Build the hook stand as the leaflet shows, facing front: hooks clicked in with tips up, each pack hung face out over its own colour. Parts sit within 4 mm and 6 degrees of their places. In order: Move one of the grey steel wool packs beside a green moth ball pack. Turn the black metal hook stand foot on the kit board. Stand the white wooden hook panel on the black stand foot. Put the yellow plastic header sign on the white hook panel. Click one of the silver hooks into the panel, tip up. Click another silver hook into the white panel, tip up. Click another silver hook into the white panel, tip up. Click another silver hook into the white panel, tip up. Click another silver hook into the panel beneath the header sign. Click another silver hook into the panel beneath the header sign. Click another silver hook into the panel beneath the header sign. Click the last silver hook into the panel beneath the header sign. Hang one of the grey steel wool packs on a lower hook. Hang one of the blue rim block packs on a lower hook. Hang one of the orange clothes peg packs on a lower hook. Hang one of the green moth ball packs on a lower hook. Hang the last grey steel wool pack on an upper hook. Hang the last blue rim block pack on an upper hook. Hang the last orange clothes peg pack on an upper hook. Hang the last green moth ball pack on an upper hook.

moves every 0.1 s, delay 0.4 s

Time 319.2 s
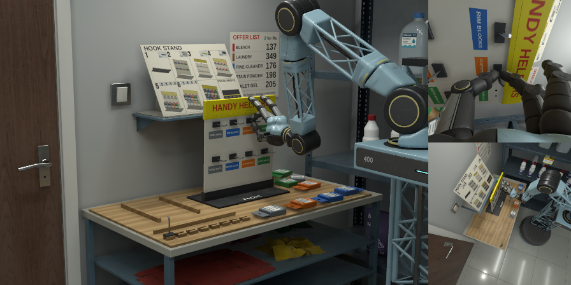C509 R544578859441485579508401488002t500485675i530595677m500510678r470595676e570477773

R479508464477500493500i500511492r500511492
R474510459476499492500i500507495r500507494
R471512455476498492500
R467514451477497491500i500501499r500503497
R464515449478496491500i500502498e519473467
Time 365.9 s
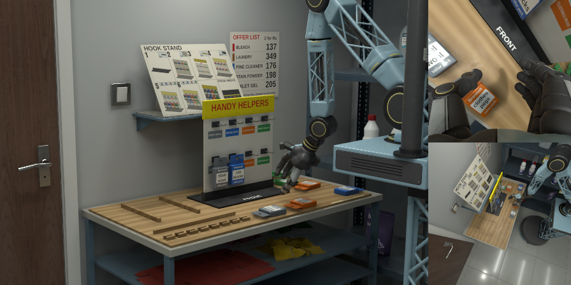C509 R571632831458584534508466594075t500450676i530548678m500548678r470548678e597460792

R514507497495479480500
R510507498495480482500e529508525
R506509497494482484500e524513527
R505511498494485487500
R503509499495490491500
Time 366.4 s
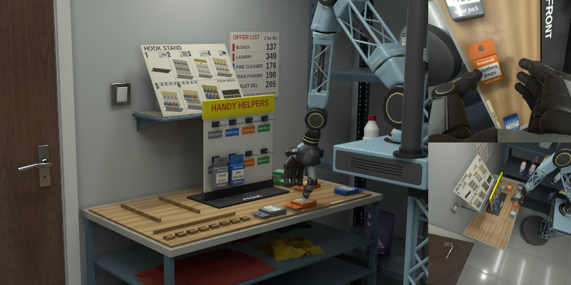C509 R583635828483597516464479591075t500450676i530548678m500548678r470548678e606455792

R501504499
hold
hold
hold
hold
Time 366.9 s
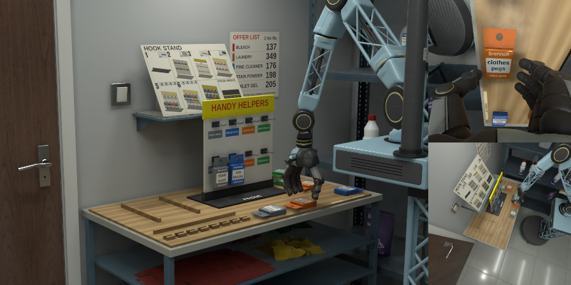C509 R587640826505600505436500577075t500450676i530548678m500548678r470548678e615460803

R499507498
R498514497500500501500t500502500i500498500m500498500r500498500
R498518498t500505500i500495500m500495500r500495500
R500516501
R501510500t500505500i500495500m500495500r500495500
Rt500505500i500495500m500495500r500495500
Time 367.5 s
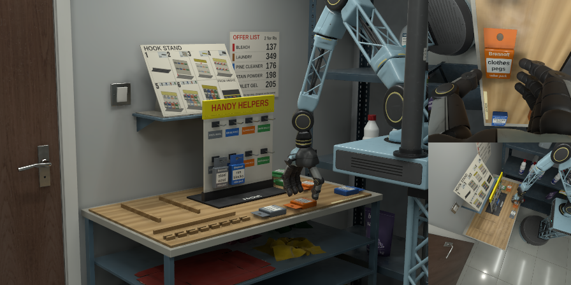C509 R587640826505600505436500577075t500450676i530548678m500548678r470548678e615461804

R500500500t500505500i500495500m500495500r500495500
R500500500t500501500i500500501m500500501r500500501
Rt500503499i500499500m500499500r500499500
Rt500504499
Rt500505499i500497499m500498499r500497499
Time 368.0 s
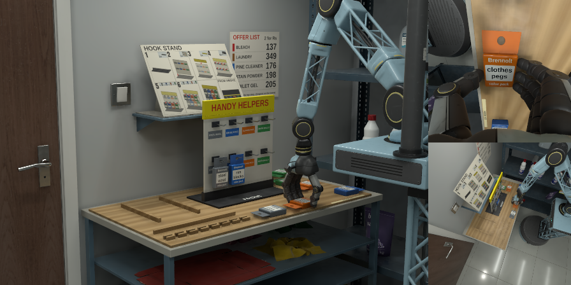C509 R587647826505600504436500577064t500455676i530542678m500542678r470542678e609466806

R500493500
R499481499m500498500
R498473500501505505500
R496476502502513512500
R494482505503521519500
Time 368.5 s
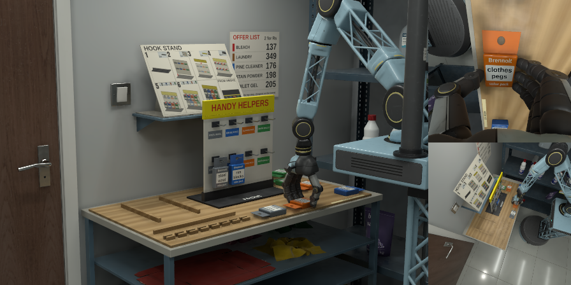C509 R587647826504600504436499577061t500456676i530541678m500541678r470541678e609466806

R492487506503525522500
R490489507502526524500
R488491509502525524500e504498500
R487492511502525524500e502503505
R484493512502524524500e502508510
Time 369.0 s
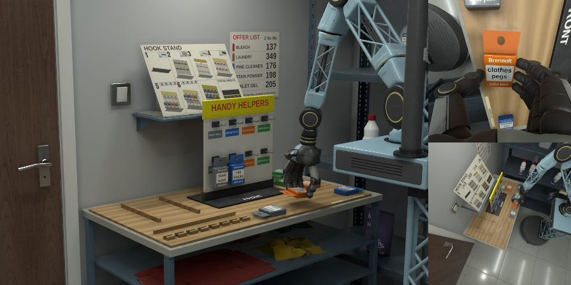C509 R585637827492599508450489586060t500457675i530540678m500541678r470541678e617457801

R483494513503524524500e504514516
R482495514503522524500e503519520
R480496514503521524500
R478497514504520524500
R478498514504519524500
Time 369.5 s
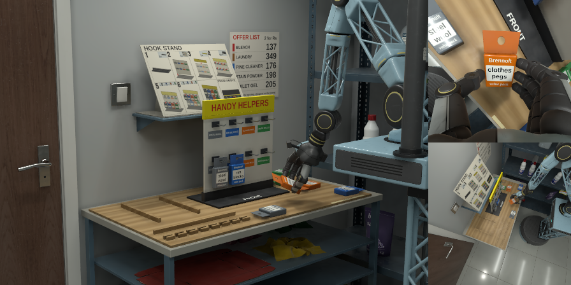C509 R577631832457587524503475597060t500457675i530540678m500541678r470541678e619456801

R479498515505518524500
R479499514506516524500
R481500514507515523500
R481500512508513523500
R483501511509512522500
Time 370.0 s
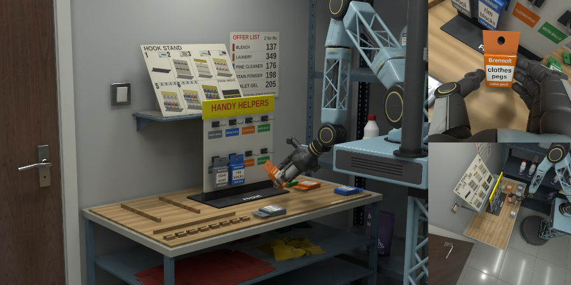C509 R566629840440564547546480586060t500457675i530540678m500541678r470541678e620467812

R485502509509510521500
R488502508510509520500
R490502506510507518500
R492503504509505514500
R494502503507502509500
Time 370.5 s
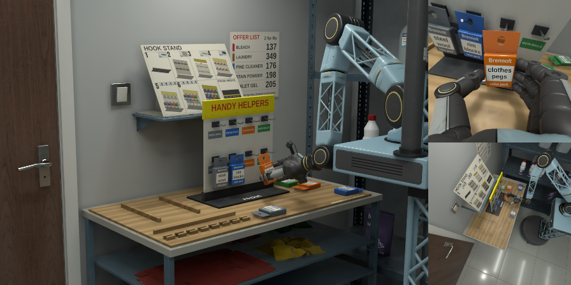C509 R557627848435533569570492570060t500457675i530540678m500541678r470541678e619490827

hold
R500500500502500502500
hold
hold
hold
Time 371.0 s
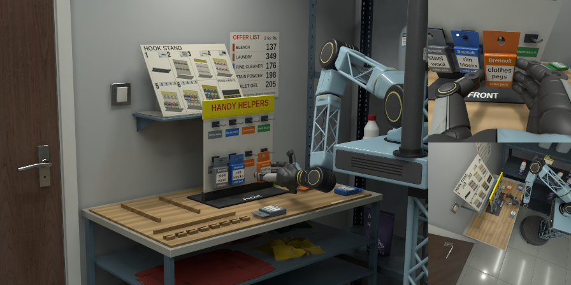C509 R554627850437509577577500563060t500457675i530540678m500541678r470541678e617513835

hold
R493499508499500498500
R487499516498500496500
R486499518496500493500
R490501515494499491500e496470489
R492500513492499491500
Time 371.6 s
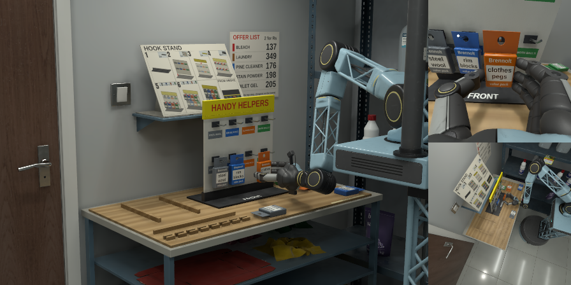C509 R554627850437507577577500563060t500457675i530540678m500541678r470541678e617515836

R491500512493500492500
R494500507495501495500
R497500502
hold
hold
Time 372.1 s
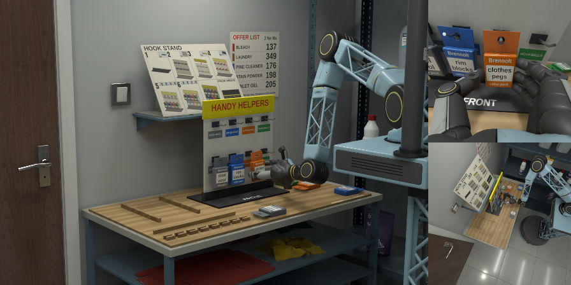C509 R548628858437519576576497564060t500458675i530540678m500541678r470541678e616504832

hold
R500501500
hold
Rt500501500i500499500m500499500r500499500
Rt500499500i500501500m500501500r500501500
hold
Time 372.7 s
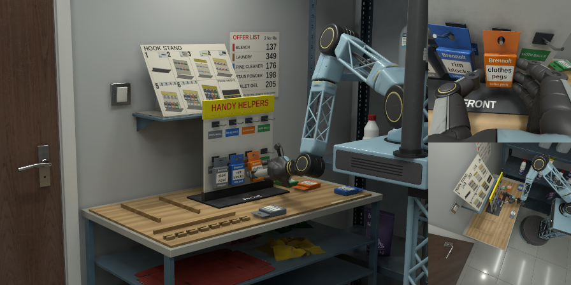C509 R547628860439525575577496564060t500458675i530540678m500541678r470541678e616500830

Rt500499500i500502500m500502500r500502500
Rt500499500m500502500
Rt500496500i500503500m500504500r500503500
Rt500495500i500504500m500504500r500504500
Rt500496500r500503500
Rt500498500
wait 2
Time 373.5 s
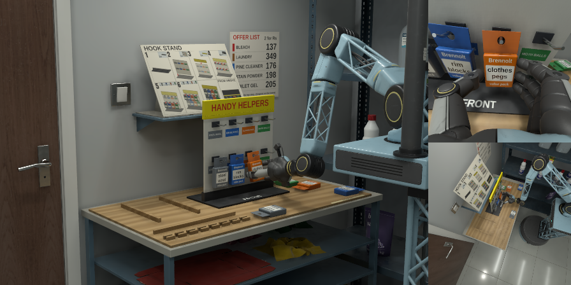C509 R547629860439525575577496564066t500455675i530543678m500544678r470543678e616500830

R501501499
R505501495
R509500489t500498500i500502500m500502500r500502500
R517499481499499499500i500503500
R523500477498499498500m500502500r500502500
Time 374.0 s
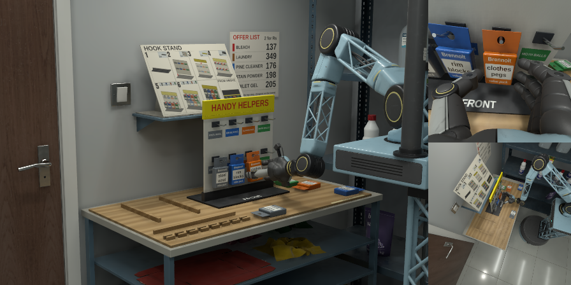C509 R547629860439525575577496564070t500452675i530545678m500546678r470546678e616500830

R527500485494498493500
R529500498490497487500
R531499509486497484500
R534500513484499483500
R537501520483500482500
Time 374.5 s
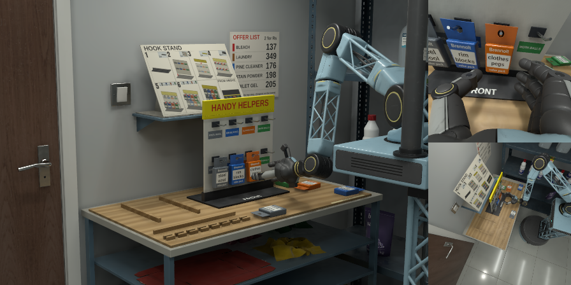C509 R554629852439528574576496565073t500451675i530548678m500547678r470547678e617500830

R538501524483501482500
R537502529483502483500
R535503533484503484500
R529504536484503484500
R525505538483503485500
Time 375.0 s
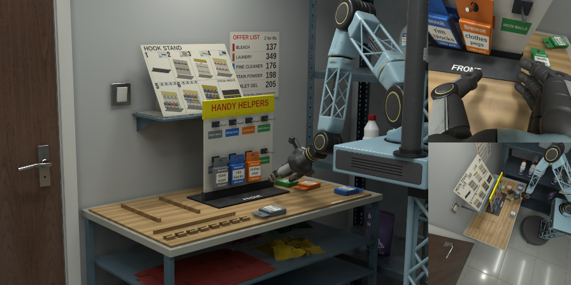C509 R570630857449560561572492569074t500451675i530548678m500548678r470547678e627477821

R519505540482503485500
R515506542483504486500
R506506541483503487500
R501506540483503488500
R495506540483503488500e478530517
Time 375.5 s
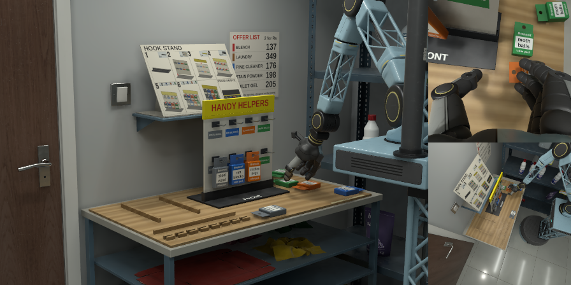C509 R586633874470585542573493567074t500451675i530548678m500548678r470547678e633466813

R491506537483502489500e477537520
R488506532484502489500e476542521
R487505528485502490500
R485506523489502492500
R486506520492502494500
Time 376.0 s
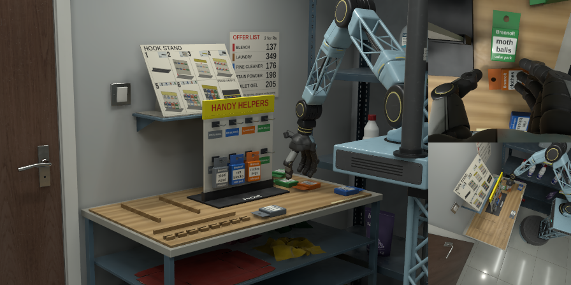C509 R588637894490598516576497565074t500451675i530548678m500548678r470548678e626474819

R491504512
hold
R500500500
hold
hold
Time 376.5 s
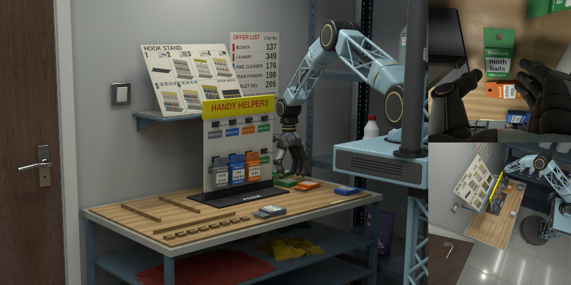C509 R582640906504600494578501563074t500451675i530548678m500548678r470548678e616495828

hold
hold
hold
hold
hold
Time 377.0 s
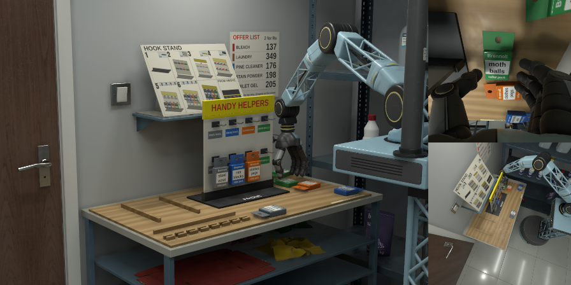C509 R582640907504600495578500563074t500451675i530548678m500548678r470548678e615497828

hold
hold
hold
hold
hold
